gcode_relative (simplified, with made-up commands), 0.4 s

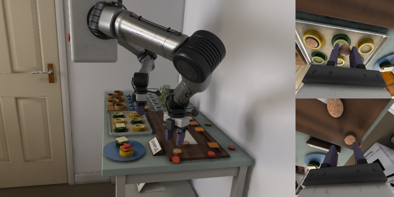R 303 -286 73, 0 0 -100, 49 -87 0, 44. L 238 50 74, 0 -1 -100, -11 -99 1, 31. Base. Camera -38 -1059 495, 26 92 -29, 96 -26 4

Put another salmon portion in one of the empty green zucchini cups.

T1 G91 G1 X8.3 Y-13.1 Z-7.3 A0.1 B0.1 C1.5 S43.8
T2 G91 G1 X-10.7 Y8.5 Z-5.9 A0.0 B0.0 C0.0 S29.9
